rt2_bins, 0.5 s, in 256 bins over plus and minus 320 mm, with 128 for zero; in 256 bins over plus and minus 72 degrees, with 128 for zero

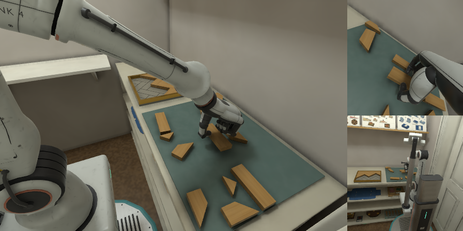R 594 33 892, 0 1 -100, 100 -5 0, 21, tips 24 37 155, 24 96 157, 9 63 93, -14 60 83, -31 58 75. Base. Camera 272 -312 1326, 31 73 -61, 92 -39 0

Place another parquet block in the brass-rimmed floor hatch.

0 133 145 134 128 128 136 244 128 129 128 128 127 128 128 128 127 128 129 127 128 129 127 128 128 128
